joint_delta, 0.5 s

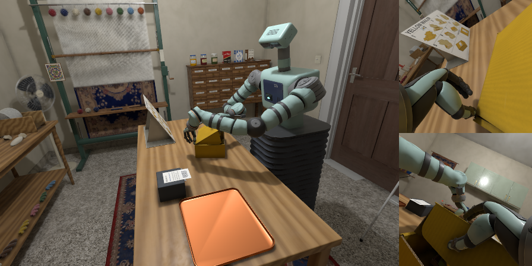R joints 36 37 -59 134 -4 -86 112, 438 -29 148, 59 39 -70, 77 -4 63, 59, tips 16 3 105, 17 73 105, 4 77 105. L joints 68 16 -36 61 86 -83 9, 592 -21 90, -13 -3 -99, -55 84 5, 20, tips 5 -10 103, 17 -41 102, 4 -44 104. Torso joints 217. Base. Camera 788 999 576, -22 -90 -39, -96 26 -6

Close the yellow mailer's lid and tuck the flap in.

R450373503479449327515489t497507500i500495500m500495500 L481501507505493529479511t509490502i500482503m500484502 T499 B500500500
